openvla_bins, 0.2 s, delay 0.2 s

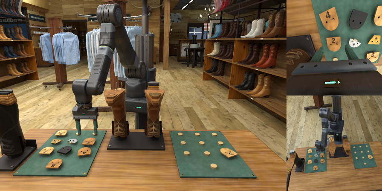R -273 177 938, 2 96 28, -100 1 5, 70. Base. Camera 1209, -1 -96 -28

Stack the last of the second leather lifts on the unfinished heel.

128 129 128 128 128 128 163 128 128 128
